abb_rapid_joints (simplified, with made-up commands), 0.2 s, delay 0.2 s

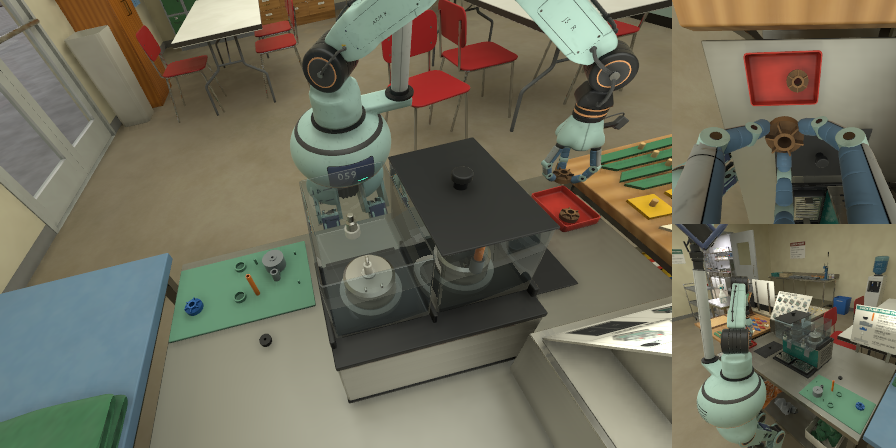R joints -53 46 82 -9 48 91, 334 468 863, 0 -1 -100, 85 -52 1, 37, tips 0 -26 146, 23 13 146, -23 13 146. Torso joints 269. Base. Camera 868 -132 1418, -71 5 -70, 21 97 -15
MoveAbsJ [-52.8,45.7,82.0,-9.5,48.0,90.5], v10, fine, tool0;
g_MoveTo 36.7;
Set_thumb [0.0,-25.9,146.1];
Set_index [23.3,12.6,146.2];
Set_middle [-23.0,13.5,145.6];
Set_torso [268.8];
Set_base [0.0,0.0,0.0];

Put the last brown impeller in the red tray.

MoveAbsJ [-56.3,57.9,71.8,-10.0,46.1,100.3], v300, fine, tool0;
g_MoveTo 21.8;
Set_thumb [0.0,-15.7,142.4];
Set_index [9.9,4.2,140.2];
Set_middle [-11.4,7.1,140.7];
Set_base [-0.2,0.0,0.0];
